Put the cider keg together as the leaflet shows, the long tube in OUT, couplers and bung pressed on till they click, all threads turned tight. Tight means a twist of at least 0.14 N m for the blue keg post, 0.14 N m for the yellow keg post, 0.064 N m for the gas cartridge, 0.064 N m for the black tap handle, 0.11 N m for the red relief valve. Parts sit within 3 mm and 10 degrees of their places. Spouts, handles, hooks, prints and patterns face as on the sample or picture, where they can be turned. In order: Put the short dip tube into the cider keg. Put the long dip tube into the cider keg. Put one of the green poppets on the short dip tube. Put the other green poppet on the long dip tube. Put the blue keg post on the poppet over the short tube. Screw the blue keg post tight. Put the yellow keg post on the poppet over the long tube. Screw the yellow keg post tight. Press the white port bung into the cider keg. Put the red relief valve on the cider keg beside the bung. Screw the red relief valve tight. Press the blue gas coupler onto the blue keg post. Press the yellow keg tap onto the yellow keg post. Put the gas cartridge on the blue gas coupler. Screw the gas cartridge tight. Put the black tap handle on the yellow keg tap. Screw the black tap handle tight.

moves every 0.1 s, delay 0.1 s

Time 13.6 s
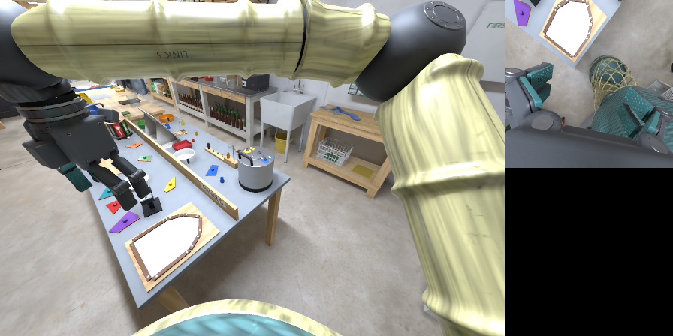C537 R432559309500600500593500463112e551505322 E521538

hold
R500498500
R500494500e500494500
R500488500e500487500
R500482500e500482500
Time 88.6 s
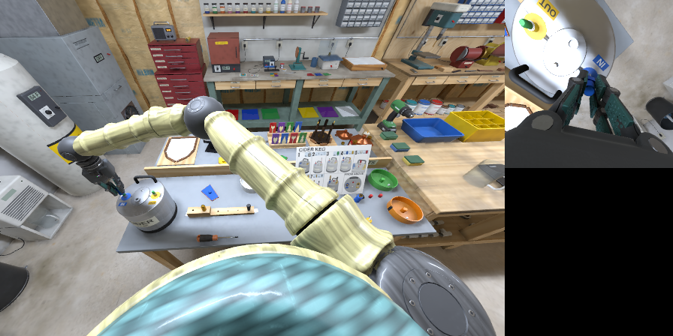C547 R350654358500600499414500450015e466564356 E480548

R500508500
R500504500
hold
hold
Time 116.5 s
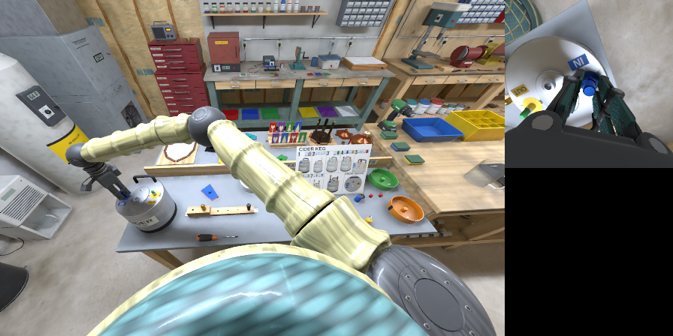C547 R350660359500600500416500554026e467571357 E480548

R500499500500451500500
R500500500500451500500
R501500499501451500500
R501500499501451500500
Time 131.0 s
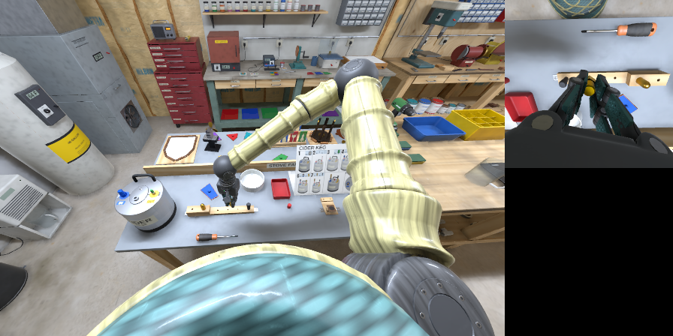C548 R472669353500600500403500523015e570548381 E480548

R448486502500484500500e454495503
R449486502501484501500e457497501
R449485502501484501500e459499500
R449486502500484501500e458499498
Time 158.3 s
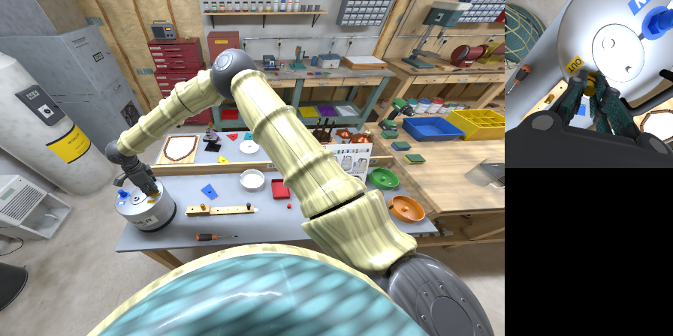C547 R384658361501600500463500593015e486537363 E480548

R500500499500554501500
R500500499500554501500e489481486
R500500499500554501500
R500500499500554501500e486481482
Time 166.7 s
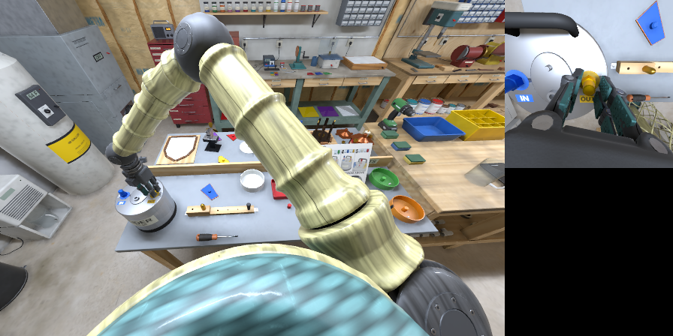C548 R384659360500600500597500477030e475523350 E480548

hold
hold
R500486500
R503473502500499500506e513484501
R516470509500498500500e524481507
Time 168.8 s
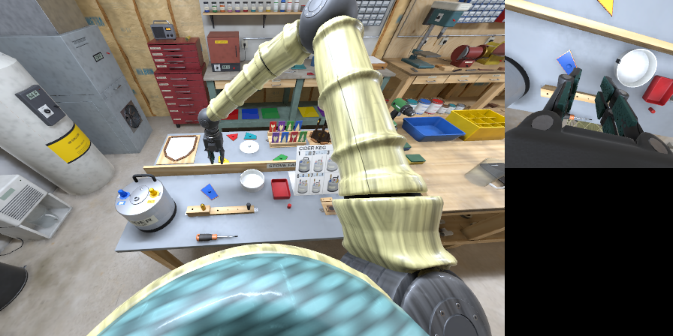C547 R459653407500600500600500501036e545516372 E480548

R546505529501496500500e537509504
R545505528501496499500e536510503
R545504528500496499500e535510502
R545504529500496500500e534510501
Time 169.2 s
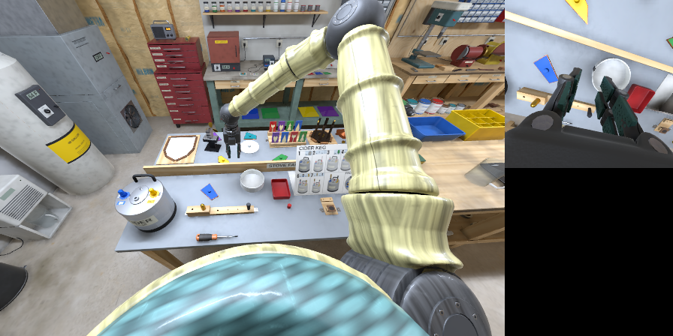C547 R477654419500600500600500506036e558519373 E480548

R545504528500496500500e533511500
R545504528500496499500e533512499
R545503529501497499500e530513499
R545504529501497500500e529512498
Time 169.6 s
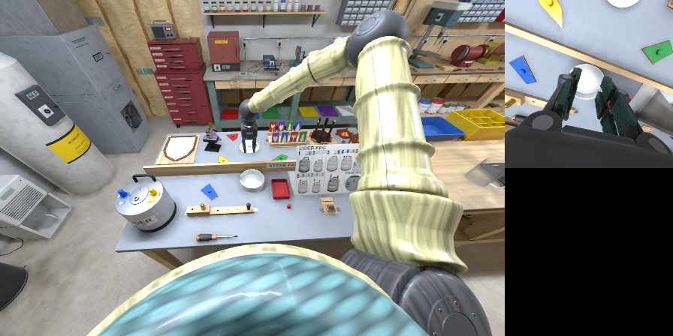C548 R497656431500600500599500512036e573525373 E480548

R545504528500496500500e527513498
R546504528500496499500e526515498
R546504529501496499500e524515498
R545504529501496500500e522515498
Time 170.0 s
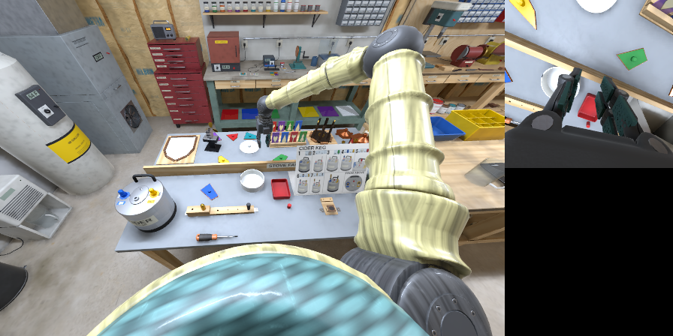C547 R517658444500600499598500517036e586531373 E480548

R545504528500496500500e520516498
R544504528500497499500e517516498
R544503529501497499500e515517499
R545504528501496499500e513518500
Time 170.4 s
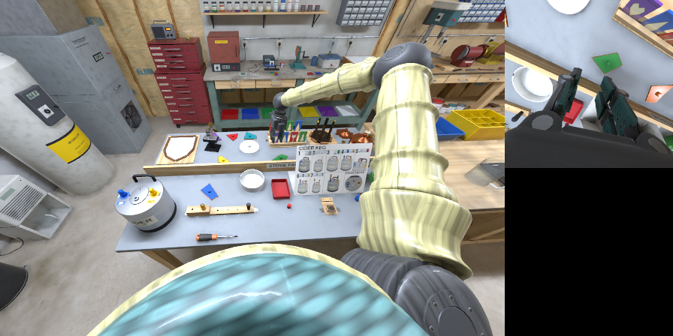C548 R538660457500600499597501523036e595539372 E480548

R545504527501496500500e511518501
R543504527501496500500e508517501
R539503525501497499500e505517502
R531503519500498499500
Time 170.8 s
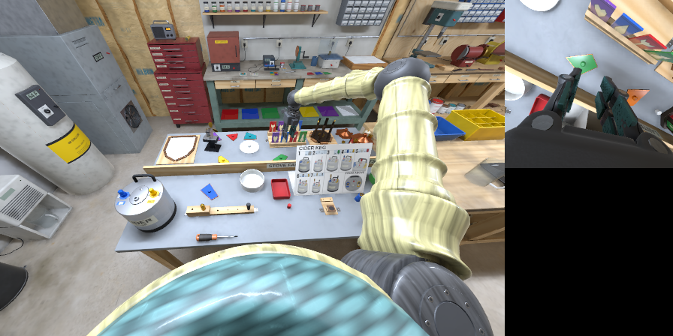C548 R558662469499600500596501529036e599547372 E480548

R522502513500498500500
R510499507
R502499502
R499499499501500499500
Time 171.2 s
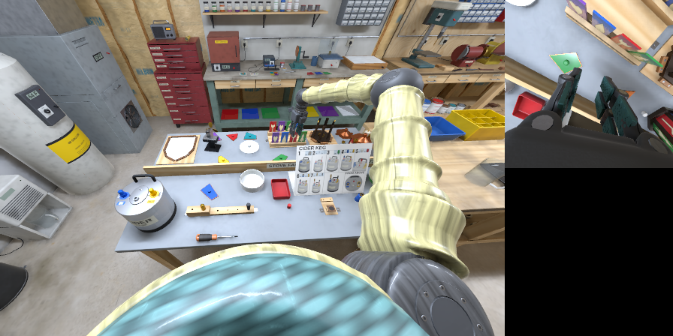C548 R568664476499600499595501532036e600552372 E480548

R499499499
B501500499
B505500491
B514500475
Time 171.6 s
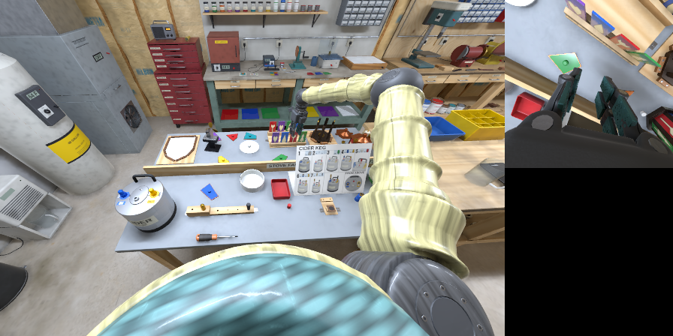C547 R568663476500600500595500532036e600552373 E480548

R501500500 B524499459
R502502501 B532499446
R503502500 B536498439
B538498435
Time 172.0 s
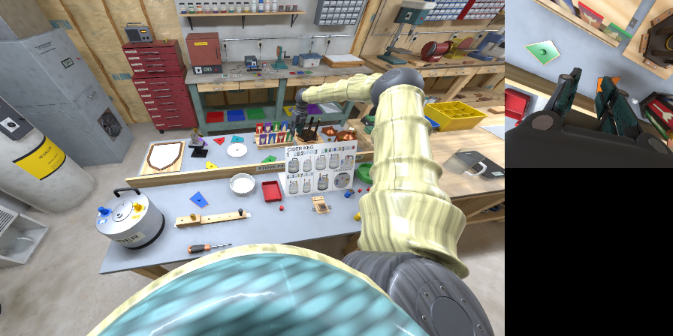C547 R569663476500600500595500532036e600552373 E480548

B537498438
B532498445
B525499456
R499499499 B516499473
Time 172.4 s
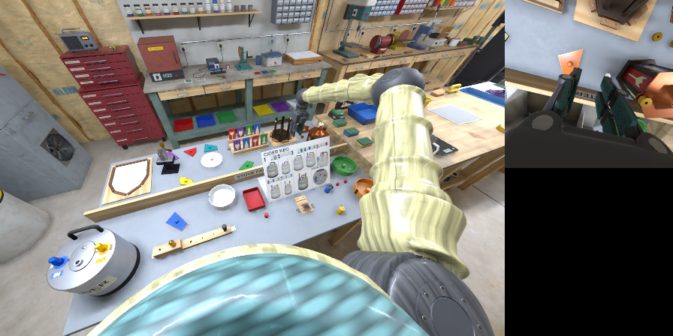C548 R569664475500600500595500532036e601552372 E480548

R497498499 B507500489
R495497498
hold
hold
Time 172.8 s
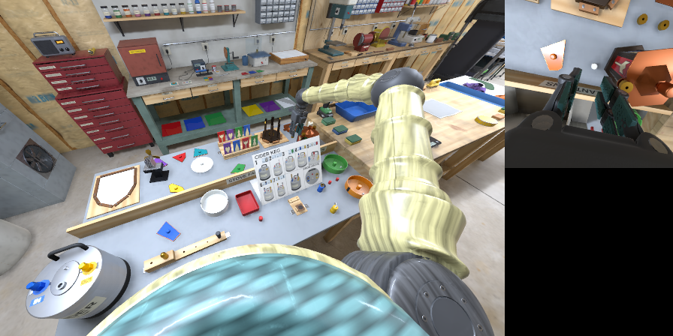C548 R567664476500600500595500532036e599551372 E480548

hold
hold
hold
hold
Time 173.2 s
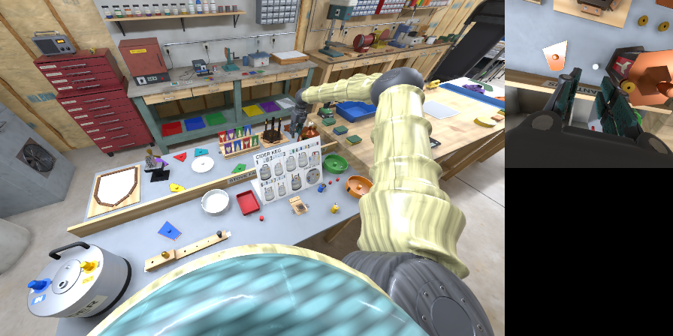C547 R568663476500600500595500532036e601552373 E480548

hold
hold
R500512500501500497497
R503528501502500494500
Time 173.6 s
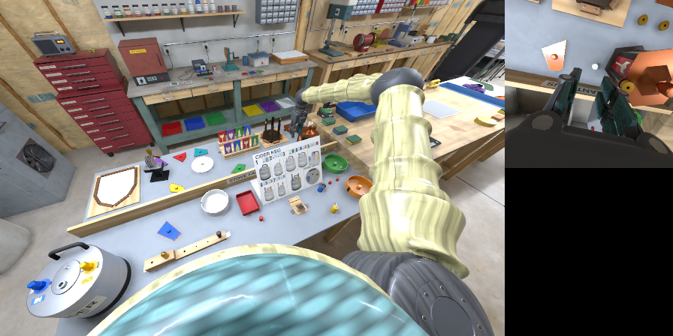C548 R568664476500600500595500532036e600552373 E480548

R504539502502500493500
R505542503502500494500
R504542502e489526507
R504539501501500499500e493528505
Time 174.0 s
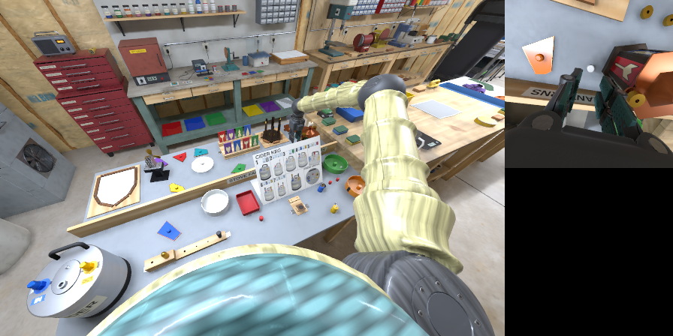C548 R570679477509600502594491532033e593558376 E480548

R503534500e493524504
R501526501e495519502
R500513501
hold
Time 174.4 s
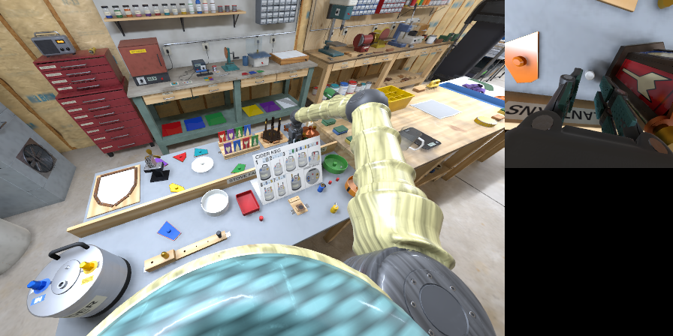C548 R571694477510599503594490532033e590569378 E480548

hold
hold
hold
hold
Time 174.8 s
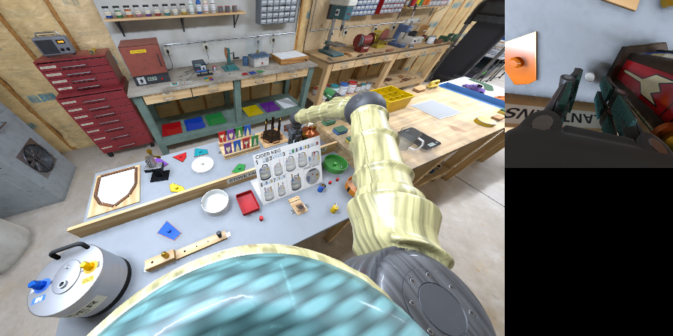C547 R571695478510599503594490532033e590570379 E480548

hold
hold
R499498500
hold
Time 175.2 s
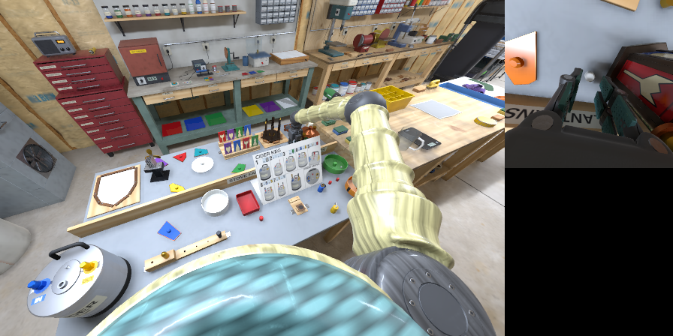C548 R571695478510599503594490532033e590570379 E480548

hold
hold
R501508499
R502517500
R502522501
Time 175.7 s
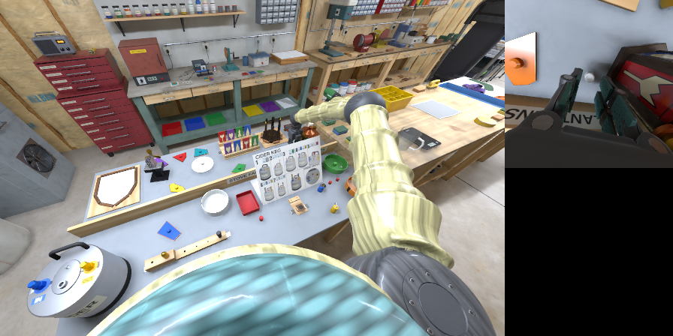C547 R572697478510599503594490532033e589571379 E480548

R502522501
R502518500
R501513500501500500467
R500507499
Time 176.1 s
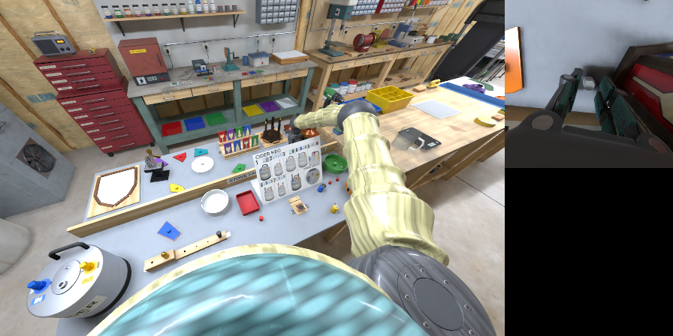C548 R573707478510599503594490532033e586580380 E480548

R500503500
hold
hold
hold
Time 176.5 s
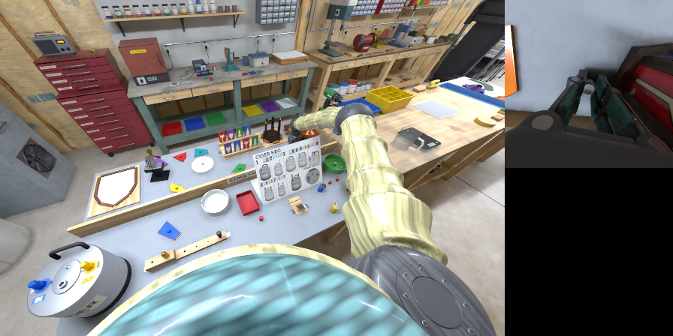C547 R573708478510599504594490532018e586580380 E480548

hold
R499487499500501500500
R497472497e509476499
R490458493500502500500e512466497
R483453487499503500500e511460495
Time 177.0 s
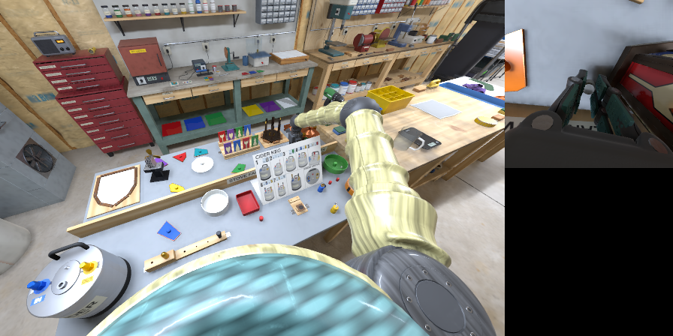C548 R572700477510599504595490530018e588575379 E480548

R478452485499503501500e510459494
R475454483499503502500e511461492
R472458480498503503500
R470460479498503504500
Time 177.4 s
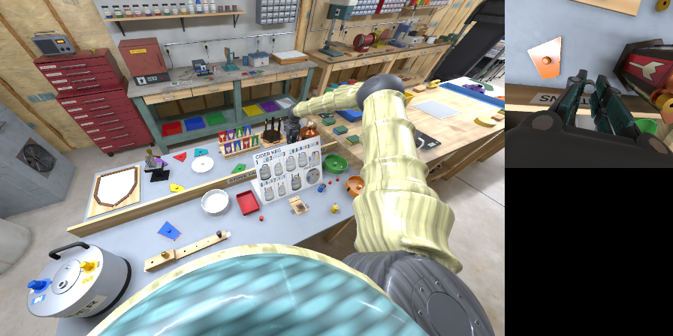C548 R563680471508600503596491526018e593557376 E480548

R466464477498503504500
R463468475498503503500e503473492
R460471473498503503500e501476493
R459475472498503503500e498477494
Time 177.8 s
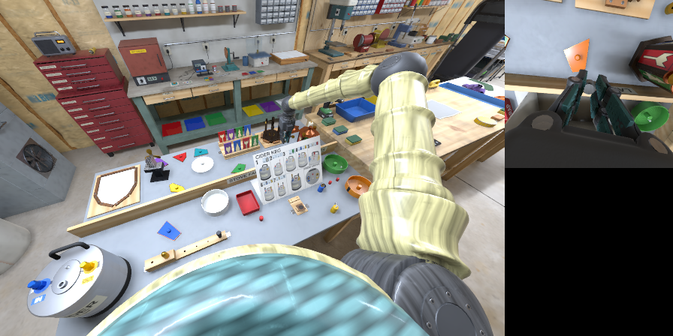C548 R548665461503600501598497522018e596543373 E480548

R459478472499503502500e493476495
R458479471499503501500e489476496
R457480471499503501500e487478497
R458480471499503500500e485478497
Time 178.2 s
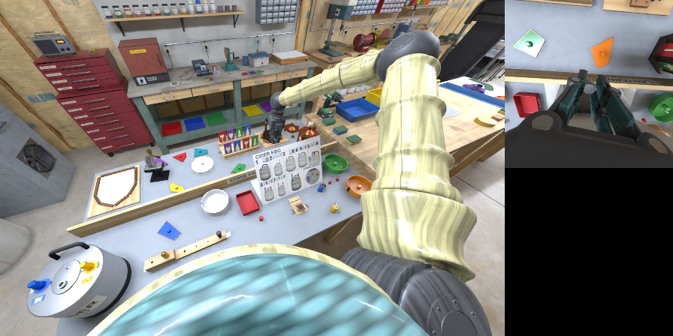C548 R530656449501600500598499517018e593532370 E480548

R458480471499503500500e483478497
R458480471500503500500e482478496
R458480472500503500500
R459481471499503500500
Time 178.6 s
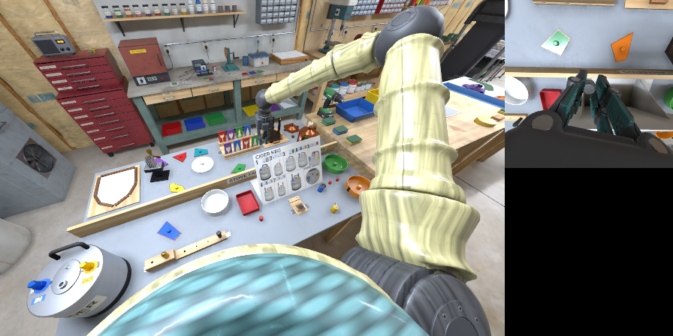C548 R511647436501600501599499513018e585522369 E480548

R458481471499503501500e479482497
R458483471500503501500e478483497
R457488471500503500500e473485498
R457494470499503500500
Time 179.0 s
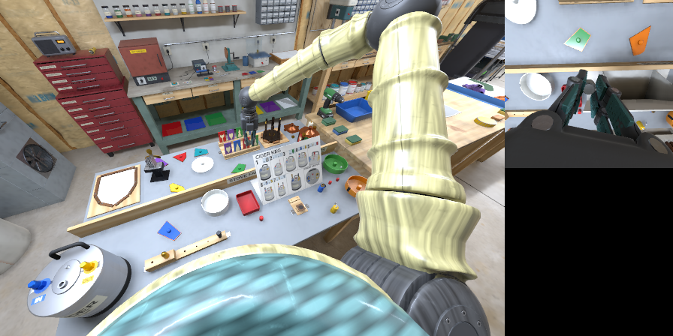C547 R490639422501600501600499507018e571511367 E480548

R456499470499503501500
R455501470500503501500e466491500
R456501470500503500500e465494500
R457502469e463494498
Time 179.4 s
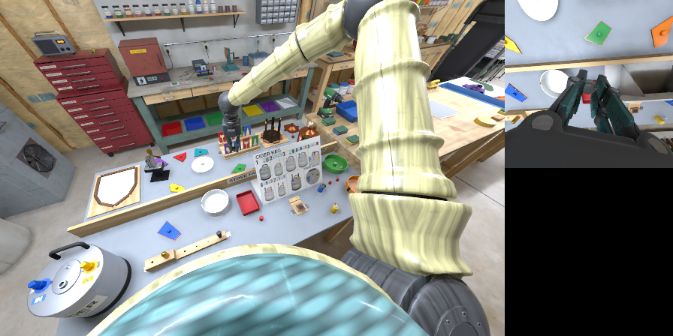C547 R471639409501600500600499502018e556507367 E480548

R456502469500502501500e462494497
R455501470500503501500e462495496
R456502469500503500500e461496496
R456502469499503500500e460497494
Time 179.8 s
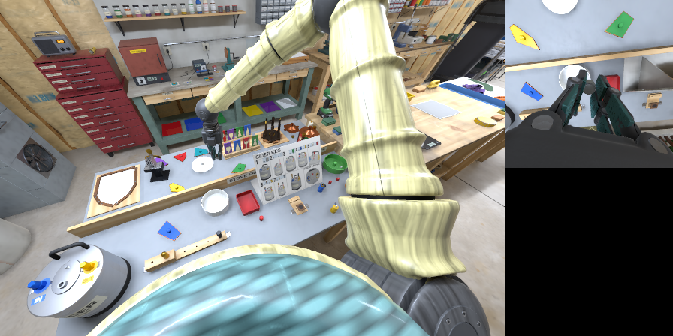C547 R454640397501600500600499499018e543505365 E480548

R456502470499503501500e461498493
R456502470500503501500e461499492
R457502470500503500500e461499491
R457502469500503500500e461501490
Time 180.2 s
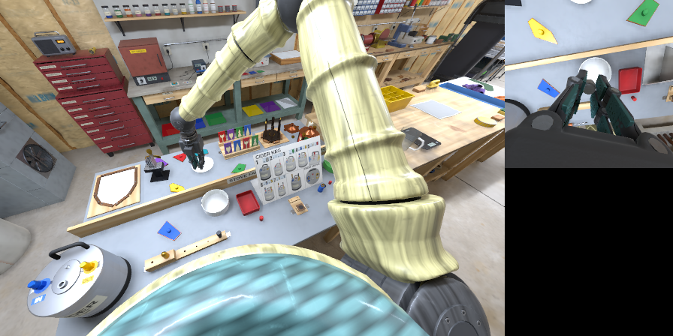C548 R435641383501600500600499494018e525504362 E480548

R456502470500503500500e461502488
R457502470500503501500e461503487
R456502469500503501500e462503487
R457502470500503500500e462505486
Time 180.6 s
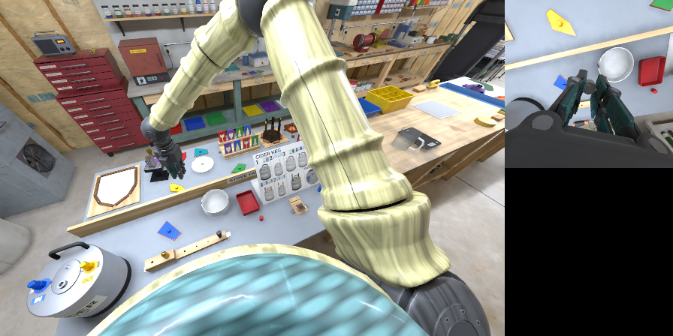C547 R413642368501600500599499489018e502505355 E480548

R456502470500503500500e463506484
R456502470500502501500e464506483
R456501469500502501500e464507483
R457502470500503501500e465509482
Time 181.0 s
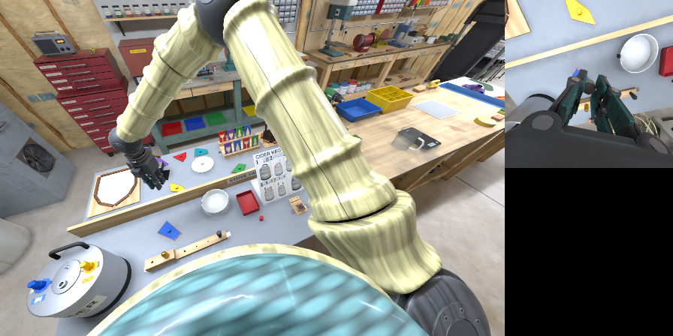C547 R393643355501600500599499485018e485508348 E480548

R459503471500503500500e467510482
R462502473500503500500e470510483
R470501480e478508487
R479500485500501501500e488510496
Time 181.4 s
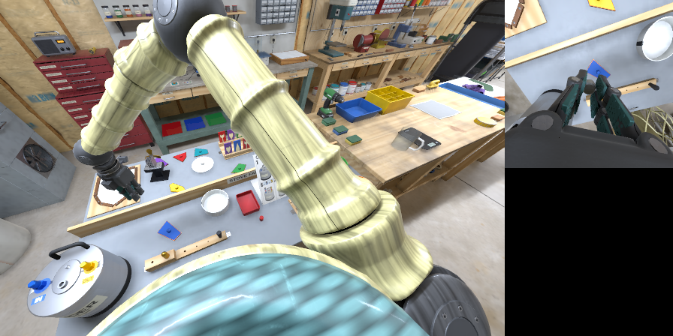C547 R378644345501600500598499481018e474511342 E480548

R490500492e496507501
hold
hold
R500499500
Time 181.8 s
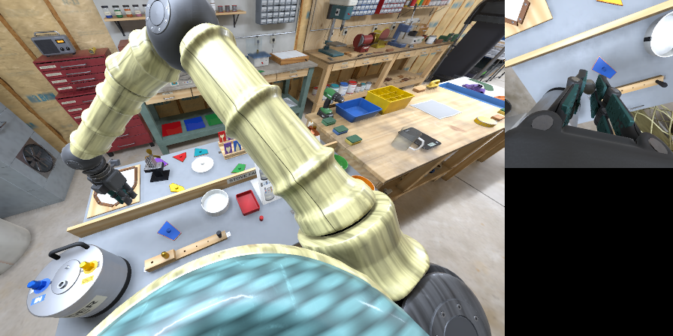C548 R374644342500600500598500480018e471514341 E480548

B500500501
B498500509
B494500523
R499500498 B491500540
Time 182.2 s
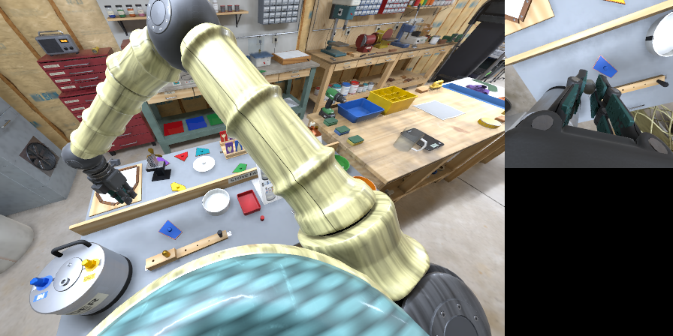C548 R374644342500600500598500480018e472514341 E480548

B488499553
R498500497 B485499562
B484499566
B485499566
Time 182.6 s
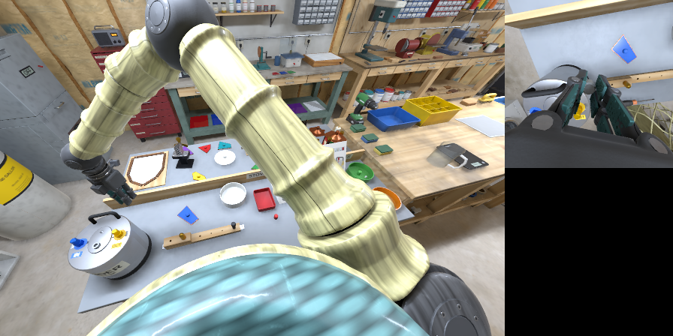C548 R374644341501600500598499480018e474514342 E480548

B486499561
B488499550
B491500537
B495500521
